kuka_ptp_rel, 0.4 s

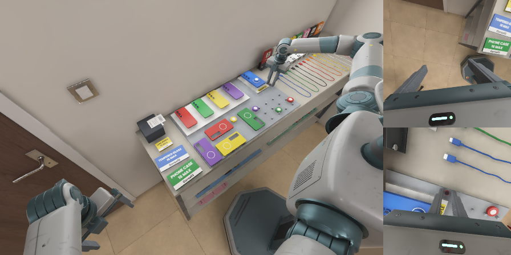R joints 59 90 -74 98 -92 75 -73, 428 -655 22, 0 0 -100, -99 16 0, 26. L joints -29 126 22 101 119 -74 22, 541 480 253, 0 0 -100, 0 -100 0, 128. Torso joints 724. Base. Camera 270 375 866, 38 -43 -82, -81 -59 -6

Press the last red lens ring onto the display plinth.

R: PTP_REL {A1 -0.02, A2 -0.03, A3 0.04, A4 -0.15, A5 0.06, A6 0.10, A7 0.36}
R: GRIP(6.5)
